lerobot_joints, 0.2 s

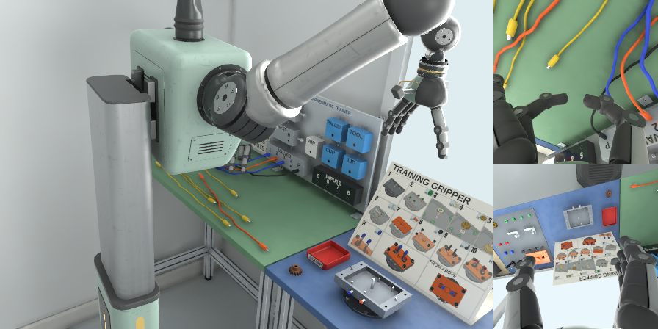R joints 151 44 -136 108 -80 38 50, 479 -311 1337, 0 0 -100, 0 100 0, 126, tips 0 -75 145, 23 74 147, 0 74 147, -23 74 147. L joints 82 70 -109 102 -60 -4 -16, 457 402 967, 4 -10 -99, 71 70 -4, 21, tips 0 20 129, 23 -102 129, 0 -19 130, -23 -102 129. Torso joints 913. Base. Camera -353 -964 1707, 47 78 -42, 87 -49 6
{"right_j1.pos": 150.9, "right_j2.pos": 43.6, "right_j3.pos": -136.0, "right_j4.pos": 108.2, "right_j5.pos": -80.3, "right_j6.pos": 38.5, "right_j7.pos": 50.5, "right_grip.pos": 100, "right_thumb_x.pos": 0.0, "right_thumb_y.pos": -75.3, "right_thumb_z.pos": 145.1, "right_index_x.pos": 23.0, "right_index_y.pos": 73.7, "right_index_z.pos": 146.7, "right_middle_x.pos": 0.0, "right_middle_y.pos": 73.7, "right_middle_z.pos": 146.7, "right_ring_x.pos": -23.0, "right_ring_y.pos": 73.7, "right_ring_z.pos": 146.7, "left_j1.pos": 82.5, "left_j2.pos": 69.9, "left_j3.pos": -108.7, "left_j4.pos": 101.5, "left_j5.pos": -60.0, "left_j6.pos": -4.1, "left_j7.pos": -15.7, "left_grip.pos": 17, "left_thumb_x.pos": 0.0, "left_thumb_y.pos": 20.1, "left_thumb_z.pos": 128.5, "left_index_x.pos": 23.0, "left_index_y.pos": -102.1, "left_index_z.pos": 128.9, "left_middle_x.pos": 0.0, "left_middle_y.pos": -18.5, "left_middle_z.pos": 130.1, "left_ring_x.pos": -23.0, "left_ring_y.pos": -102.5, "left_ring_z.pos": 128.8, "t1.pos": 912.9, "forward.pos": 0.0, "left.pos": 0.0, "turn_left.pos": 0.0}

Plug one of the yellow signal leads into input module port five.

{"right_j1.pos": 150.9, "right_j2.pos": 43.5, "right_j3.pos": -136.0, "right_j4.pos": 108.0, "right_j5.pos": -80.3, "right_j6.pos": 38.6, "right_j7.pos": 50.4, "right_grip.pos": 100, "right_thumb_x.pos": 0.0, "right_thumb_y.pos": -75.3, "right_thumb_z.pos": 145.1, "right_index_x.pos": 23.0, "right_index_y.pos": 73.6, "right_index_z.pos": 146.8, "right_middle_x.pos": 0.0, "right_middle_y.pos": 73.6, "right_middle_z.pos": 146.8, "right_ring_x.pos": -23.0, "right_ring_y.pos": 73.6, "right_ring_z.pos": 146.8, "left_j1.pos": 84.4, "left_j2.pos": 70.6, "left_j3.pos": -112.1, "left_j4.pos": 103.6, "left_j5.pos": -60.8, "left_j6.pos": -3.0, "left_j7.pos": -27.7, "left_grip.pos": 17, "left_thumb_x.pos": 0.0, "left_thumb_y.pos": 20.0, "left_thumb_z.pos": 128.6, "left_index_x.pos": 23.0, "left_index_y.pos": -102.0, "left_index_z.pos": 129.0, "left_middle_x.pos": 0.0, "left_middle_y.pos": -18.4, "left_middle_z.pos": 130.2, "left_ring_x.pos": -23.0, "left_ring_y.pos": -102.4, "left_ring_z.pos": 128.9, "t1.pos": 911.7, "forward.pos": 0.1, "left.pos": 0.0, "turn_left.pos": 0.0}
